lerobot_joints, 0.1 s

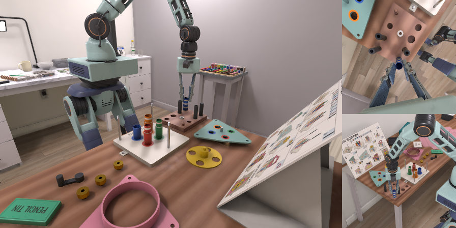R joints -57 39 -33 119 39 33 41, 397 204 866, 0 0 -100, -70 -71 0, 25. Torso joints 389. Base. Camera 895 -495 1153, -59 70 -40, 76 65 2
{"j1.pos": -56.9, "j2.pos": 39.3, "j3.pos": -33.1, "j4.pos": 118.7, "j5.pos": 38.8, "j6.pos": 33.1, "j7.pos": 40.7, "grip.pos": 18, "t1.pos": 389.3, "forward.pos": 0.0, "left.pos": 0.0, "turn_left.pos": 0.0}

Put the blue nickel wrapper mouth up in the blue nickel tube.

{"j1.pos": -56.9, "j2.pos": 39.3, "j3.pos": -33.1, "j4.pos": 118.7, "j5.pos": 38.8, "j6.pos": 33.1, "j7.pos": 40.7, "grip.pos": 14, "t1.pos": 389.3, "forward.pos": 0.0, "left.pos": 0.0, "turn_left.pos": 0.0}
